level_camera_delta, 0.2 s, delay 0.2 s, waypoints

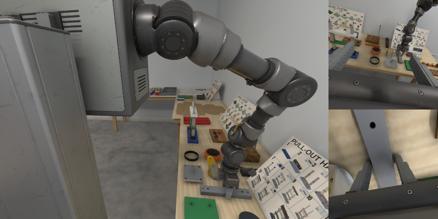R 274 577 510, 0 100 0, -12 0 -99, 48. L -252 171 834, 98 16 -13, -13 0 -99, 110. Base. Camera 1353, -1 33 95, 100 2 0

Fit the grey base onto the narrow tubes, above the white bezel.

R500501500500500500452 L500500500499500500500 B499500499
